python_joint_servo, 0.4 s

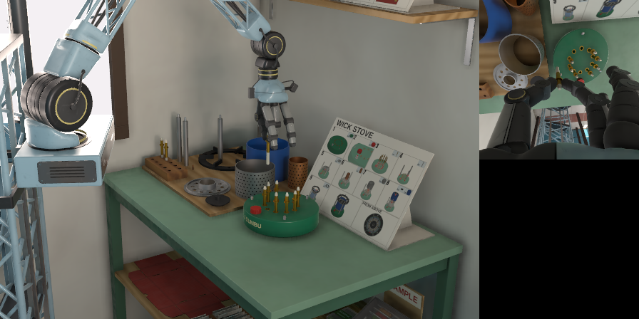R joints -42 34 -16 105 9 43 90, 632 301 1052, 2 -5 -100, 36 -93 5, 5, tips 0 -15 175, 30 95 176, 0 13 177, -30 95 177. Torso joints 610. Base. Camera 386 -1726 1717, 7 94 -34, 100 -8 1
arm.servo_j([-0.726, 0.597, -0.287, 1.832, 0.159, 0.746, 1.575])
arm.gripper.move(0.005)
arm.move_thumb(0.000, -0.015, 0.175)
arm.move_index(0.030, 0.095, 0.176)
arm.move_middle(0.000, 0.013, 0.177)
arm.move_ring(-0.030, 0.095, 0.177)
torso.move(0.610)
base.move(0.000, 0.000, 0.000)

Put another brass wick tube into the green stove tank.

arm.servo_j([-0.623, 0.680, -0.281, 1.779, 0.186, 0.713, 1.501])
arm.gripper.move(0.000)
arm.move_thumb(0.000, -0.008, 0.172)
arm.move_index(0.030, 0.094, 0.176)
arm.move_middle(0.000, 0.002, 0.172)
